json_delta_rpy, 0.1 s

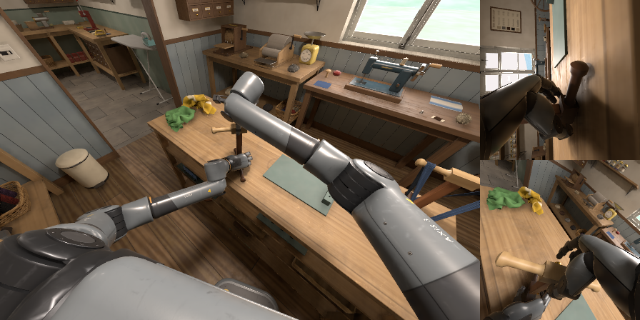R 643 186 239, -5 9 -99, 98 19 -3, 37, tips 17 10 123, 27 83 125, 6 44 75, -13 40 66. L 632 182 29, 68 29 -67, -47 87 -11, 58, tips 17 -9 123, 27 -84 125, 6 -84 125, -16 -84 121. Camera 126 23 630, 64 20 -74, 29 -96 0

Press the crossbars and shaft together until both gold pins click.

{"right": {"position": {"x": -0.6, "y": -0.2, "z": 9.1}, "grip": 0.48}, "left": {"position": {"x": -7.1, "y": -3.0, "z": 5.9}, "grip": 0.73}}
